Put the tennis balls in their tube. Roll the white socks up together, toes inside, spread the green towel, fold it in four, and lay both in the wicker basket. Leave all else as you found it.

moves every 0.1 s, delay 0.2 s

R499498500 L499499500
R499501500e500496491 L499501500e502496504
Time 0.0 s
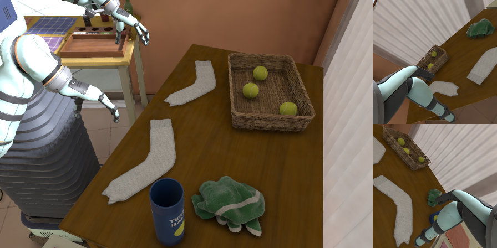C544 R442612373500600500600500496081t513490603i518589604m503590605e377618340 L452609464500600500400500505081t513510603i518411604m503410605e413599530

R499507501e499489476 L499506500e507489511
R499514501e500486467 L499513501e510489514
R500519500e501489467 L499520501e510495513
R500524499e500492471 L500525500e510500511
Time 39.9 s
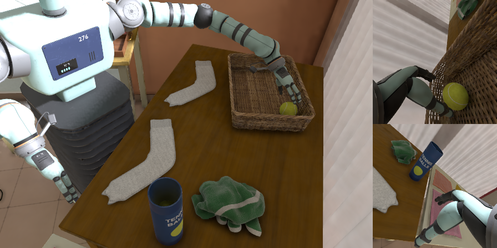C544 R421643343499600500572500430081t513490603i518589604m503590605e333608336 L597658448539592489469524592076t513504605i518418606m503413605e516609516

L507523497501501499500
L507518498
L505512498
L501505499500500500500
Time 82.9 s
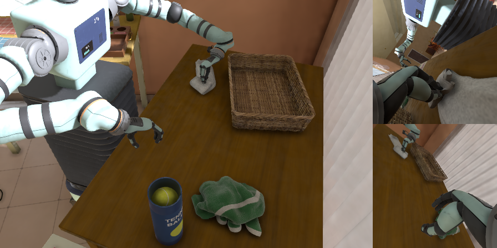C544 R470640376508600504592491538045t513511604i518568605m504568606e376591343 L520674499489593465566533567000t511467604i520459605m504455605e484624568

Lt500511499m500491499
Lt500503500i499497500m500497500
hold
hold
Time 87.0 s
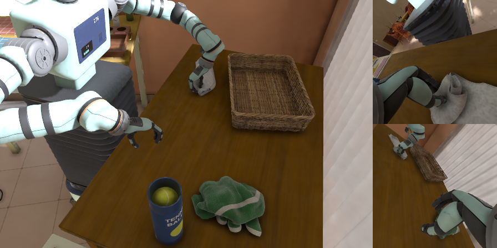C544 R470640376508600504592491538045t513511604i518568605m504568606e376592343 L511678490513599509580484557015t513479605i517452606m503452606e490622559

L501500502t500498499m500506499
L502501503t500499499m500506499
L502501503t500495499i500502499m500501499
Lt501485497i499507497m500503498
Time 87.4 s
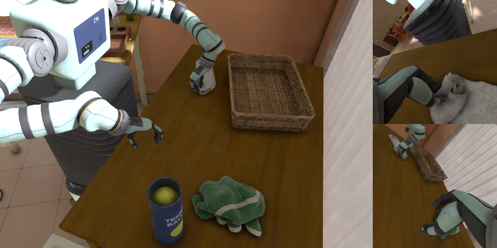C544 R470640376508600504592491538045t513511604i518568605m504568606e376592343 L512678490513599509581484557007t513478605i518458605m503457606e490621559

L502500503t502476493i499513494m501505496
Lt502474490i498516492m501507495
Lt503475490m501508496
hold
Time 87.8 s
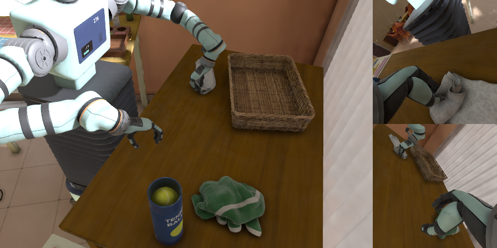C544 R470640376508600504592491538045t513511604i518568605m504568606e376592343 L513678491513599509581484557003t513474604i516458605m504458605e490621559

hold
Lt502475490i498517492m500508496
hold
L500496502498498502500m500509496
L501490504496495505500t502474490i498517491
L503484506493492508500
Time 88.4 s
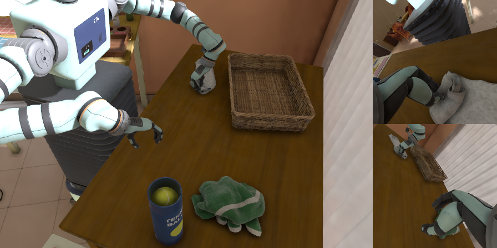C544 R470640376508600504592491538045t513511604i518568605m504568606e376592343 L513677491512599508580485558002t513474604i517459605m505459605e490621559

L503480508491490509500i498517491
L503482509491488508500
L503487511491487507500
L504491512491486506500
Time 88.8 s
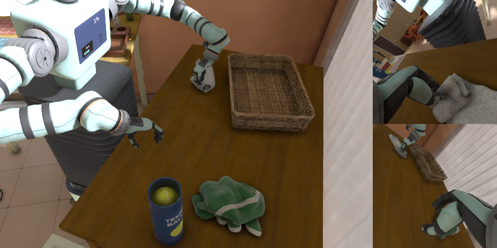C544 R470640376508600504592491538045t513511604i518568605m504568606e376591343 L514671493501600499573500568002t514473605i518459605m507460605e489620563

L504494512491486506500
L504495512491486505500
L504496512491485505500
L504498512492485505500
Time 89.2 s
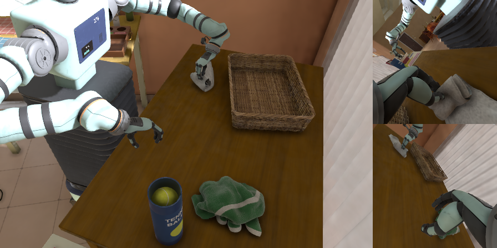C544 R470640376508600504592491538045t513511604i518568605m504568606e376591343 L516668497493599485556517581002t513473605i518459605m507460605e484620571

L504498512492485504500
L504499513492485503500
L504500514492485504500
L504501514492485504500
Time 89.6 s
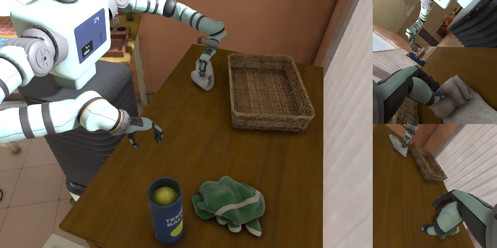C544 R470640376508600504592491538045t513511604i518568605m504568606e376592343 L518667502492595471535530589002t513473605i518459605m507460606e477622579

L504503514492485503500
L505508515493484502500
L505512517495484501500e479516508
L505512516496487500500
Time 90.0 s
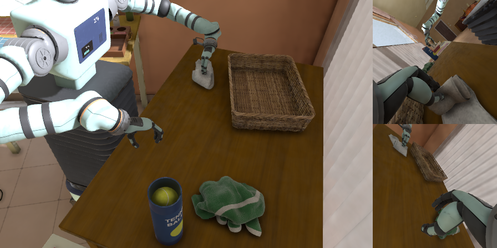C544 R470640376508600504592491538045t513511604i518568605m504568606e376592343 L520668508495591458512542590002t513473604i518459605m507459606e469624585

L503510512497491500500
L501506506499495500500
hold
L500499500
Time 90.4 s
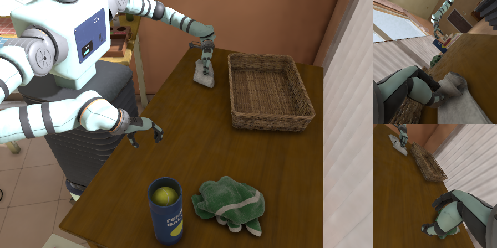C544 R470640376508600504592491538045t513511604i518568605m504568606e376592343 L523673514502588453496547588002t512473604i518459605m507459606e462630588

hold
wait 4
Lt502483494i499508496m497503497
Lt501502499i500488501m497487500
Lt501516500i501473501m498476500
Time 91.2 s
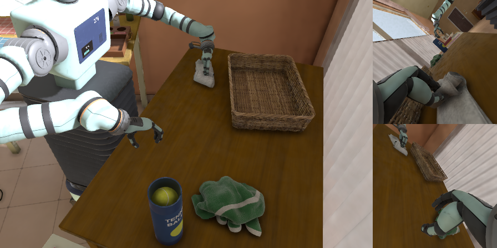C544 R470640376508600504592491538045t513511604i518568605m504568606e376592343 L523674514502588453496547588002t512473605i518459605m507459606e461630588

Lt501521500i499475500m499475500
Lt500518500i498479498
Lt500508500i499491499m499491499
hold
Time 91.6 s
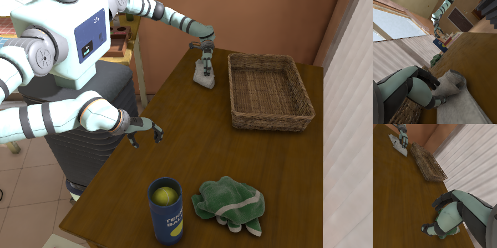C544 R470640376508600504592491538045t513511604i518568605m504568606e376592343 L523674514502588453496547588034t513484605i519438606m504438606e461630588

hold
Lm500499500
L499498501
L499490504
L498481508e496496505
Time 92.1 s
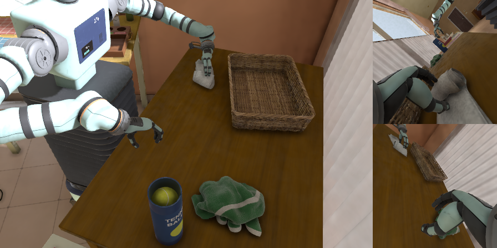C544 R470640376508600504592491538045t513511604i518568605m504568606e376592343 L523674514502588453496547588051t513492604i518429605m503430605e461630588

L497471505502502500500e500490506
L497465497505505499500
L496474490510508498500
L494488485513510497500
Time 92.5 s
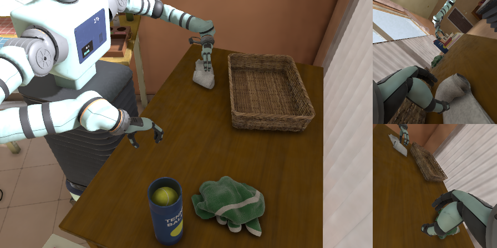C544 R470640376508600504592491538045t513511604i518568605m504568606e376592343 L523666516502589454497546589051t513492604i518429605m503429605e460627590

L494497483514512497500
L494501483514512497500
L494503483514512497500
L493503483514512497500
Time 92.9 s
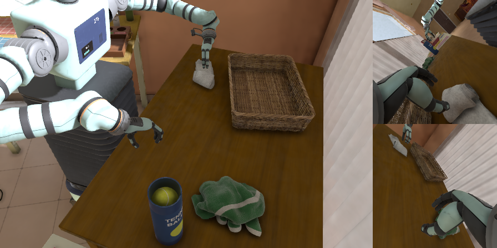C544 R470640376508600504592491538045t513511604i518568605m504568606e376592343 L521660510500596471512529595051t513492604i518429605m503429605e468619588

L493503483514512496500
L494504483514511496500
L494508483514511497500
L494511485514511497500
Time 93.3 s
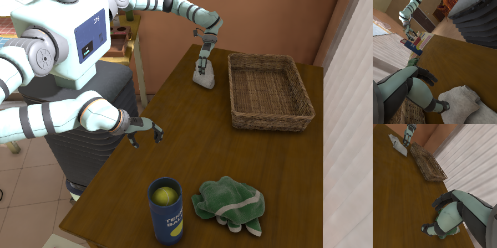C544 R470640376508600504592491538045t513511604i518568605m504568606e376591343 L518663503502600492530507595051t513492604i518429605m503429605e477617581

L495517490511508498500
L497522495506505499500
L499524499502503499500
L500522502
